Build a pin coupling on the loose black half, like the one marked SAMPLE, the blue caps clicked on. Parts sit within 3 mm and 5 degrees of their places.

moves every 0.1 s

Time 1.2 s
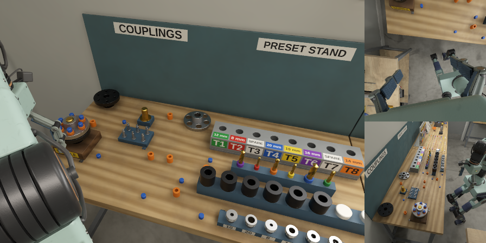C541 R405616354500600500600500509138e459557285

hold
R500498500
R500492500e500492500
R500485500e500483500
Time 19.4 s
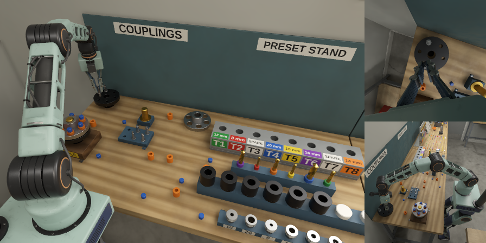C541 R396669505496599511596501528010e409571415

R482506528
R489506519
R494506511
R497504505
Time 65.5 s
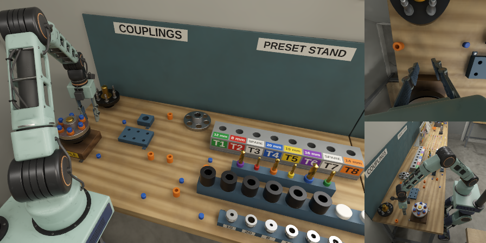C541 R393685470500600500600500501042e403558404

R496492504
R491489510501496500500
R485490516502492500500
R481495519503488500500
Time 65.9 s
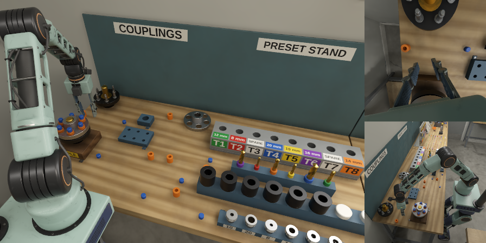C541 R389681474500600501600500506042e402558404

R481501521504486501500
R485506517504487501500
R490509512503490501500
R494509507
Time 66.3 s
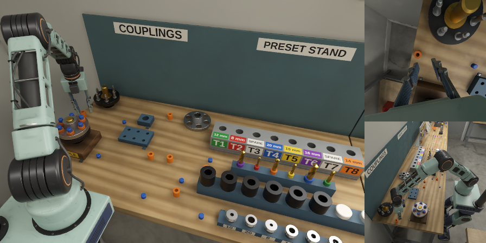C541 R382683481498600506597501525042e400562407

R497507503
R499504501
R500501500500499500500
hold
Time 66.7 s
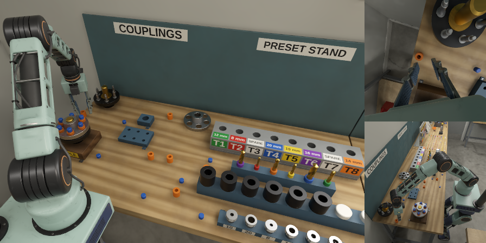C541 R382685482497600506596501527042e400564408

hold
R497496502
R494493506
R490496510
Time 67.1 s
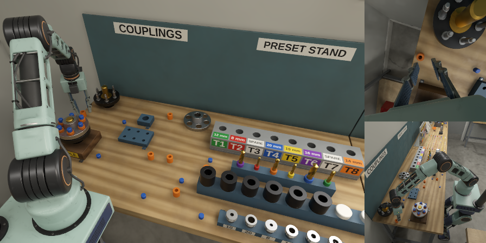C541 R380683483497600506596501527042e400564408

R488501513
R491504510
R496505505
R499503502
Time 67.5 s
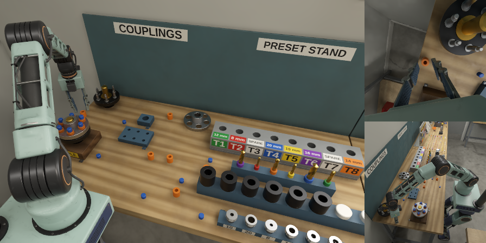C541 R376684487498600506596501527042e398568411

hold
hold
hold
R500506500
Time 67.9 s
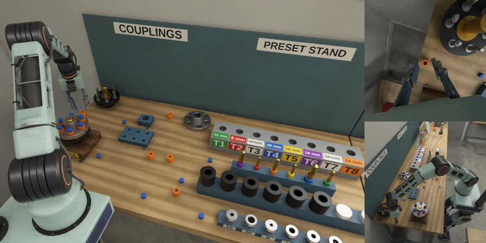C541 R376685488497600506596501527042e398569411

R500511500
R500514500
R500513500
R500509500
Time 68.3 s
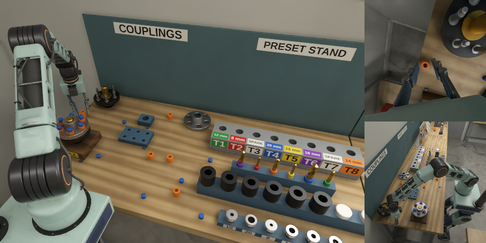C541 R376691487497600506596501527042e397571413

hold
hold
R500500500500500500474
hold
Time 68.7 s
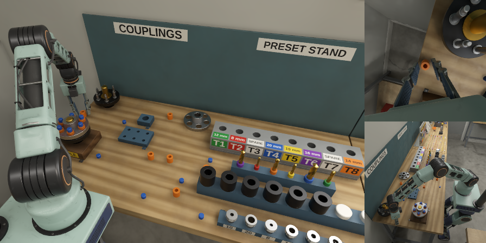C541 R376691488497600506596501527037e397572413

hold
hold
hold
hold
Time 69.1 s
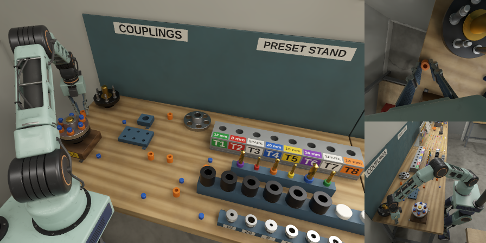C541 R376691488497600506596501527024e397572413

R501498500
R501492500
R503484501
R510475504
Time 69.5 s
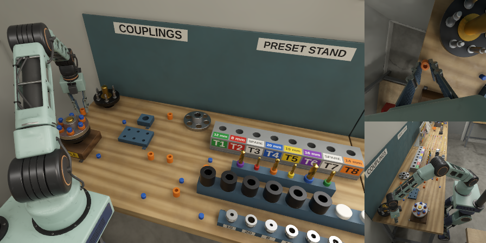C541 R377686488497600506596501527024e398570412

R519467508
R528464513
R533466515
R536472516
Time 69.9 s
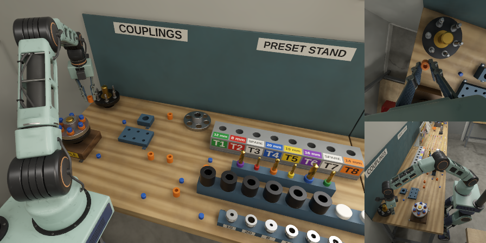C541 R390671494497600506596501527024e405565410

R535477516
R531484514
R526491511
R517499508
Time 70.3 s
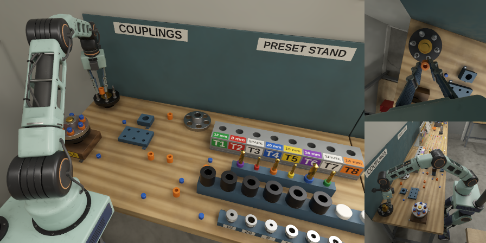C541 R403665500497600506596501527024e411567412

R509504504
R503504502
hold
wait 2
R500501500
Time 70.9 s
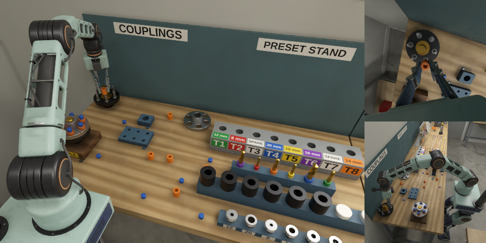C541 R404666500497600506596501527024e412568413

R500502500
R500504500
R500505500
R500505500
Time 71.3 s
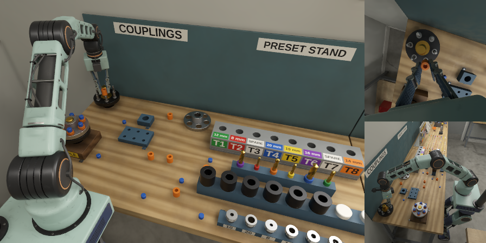C541 R404668500497600506596501527024e412568414

R500505500
R500505500
R500505500
R500505500
